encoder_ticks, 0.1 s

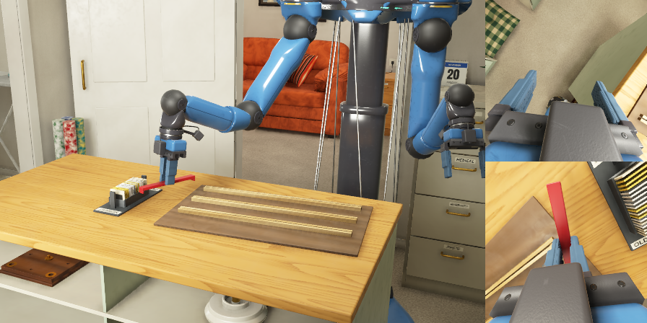R joints 25 39 73 -1 -104 5, 618 -471 101, 12 -7 -99, -50 -87 0, 17. L joints 21 -5 142 0 -109 0, 411 344 147, 45 17 -88, 36 -93 0, 94. Torso joints 698. Base. Camera 1997 205 629, -91 -30 -30, -31 95 1
2335,2489,2880,2042,865,2100,17,2291,1995,3669,2051,804,2045,94,698,0,0,2048

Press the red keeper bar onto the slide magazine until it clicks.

2387,2507,2849,2059,882,1957,9,2290,1995,3669,2051,804,2045,94,698,0,0,2048
